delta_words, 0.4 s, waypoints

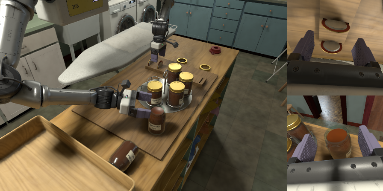R 17 510 579, 99 15 -6, -7 0 -100, 87. L 90 561 1079, 0 100 0, -55 0 -83, 79. Base. Camera 658, 0 62 78, 100 0 0

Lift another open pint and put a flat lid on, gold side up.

R right 25 down 70 tipaway 0 L down 32 B500501500
